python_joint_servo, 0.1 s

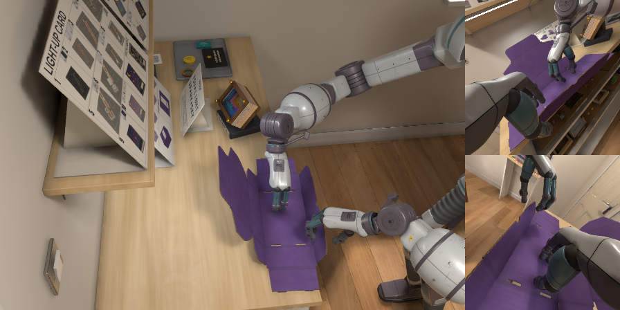R joints 57 34 -47 96 73 -70 -41, 660 -62 823, 0 0 -100, 16 99 0, 43, tips 21 26 153, 30 89 155, 6 91 155. L joints 38 55 -46 130 19 -53 45, 559 131 869, 20 -15 -97, -90 37 -24, 50, tips 22 -23 153, 30 -93 154, 6 -93 154. Torso joints 503. Base. Camera 945 945 2063, -9 -70 -71, -99 12 1
right.servo_j([0.996, 0.589, -0.823, 1.674, 1.267, -1.220, -0.719])
right.gripper.move(0.043)
right.move_thumb(0.021, 0.026, 0.153)
right.move_index(0.030, 0.089, 0.155)
right.move_middle(0.006, 0.091, 0.155)
left.servo_j([0.658, 0.959, -0.805, 2.275, 0.338, -0.921, 0.794])
left.gripper.move(0.050)
left.move_thumb(0.022, -0.023, 0.153)
left.move_index(0.030, -0.093, 0.154)
left.move_middle(0.006, -0.093, 0.154)
torso.move(0.503)
base.move(0.000, 0.000, 0.000)

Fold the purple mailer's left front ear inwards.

right.servo_j([0.986, 0.589, -0.825, 1.664, 1.264, -1.207, -0.730])
right.gripper.move(0.045)
right.move_thumb(0.024, 0.025, 0.153)
right.move_middle(0.006, 0.090, 0.155)
left.servo_j([0.783, 0.999, -0.882, 2.177, 0.637, -0.818, 0.593])
left.move_index(0.030, -0.093, 0.155)
left.move_middle(0.006, -0.093, 0.155)
torso.move(0.502)
